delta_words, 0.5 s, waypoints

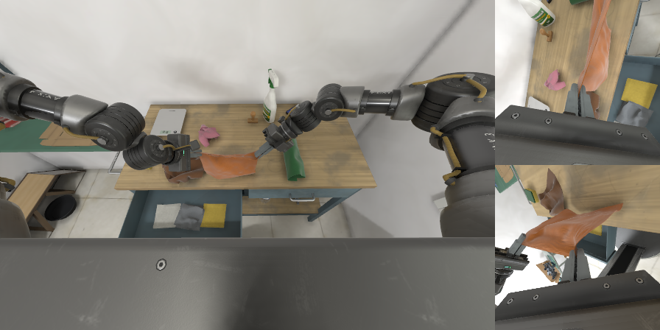R 43 513 356, -69 69 -22, 70 71 4, 2. L -179 488 345, 31 78 55, 1 58 -82, 2. Base. Head 0 59. Camera 1573, 0 86 52, 100 0 0

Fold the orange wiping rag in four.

R right 3 down 33 away 26 tipaway 1 cw 1 tipright 1 close 2 L left 1 down 33 away 26 tipaway 1 close 2
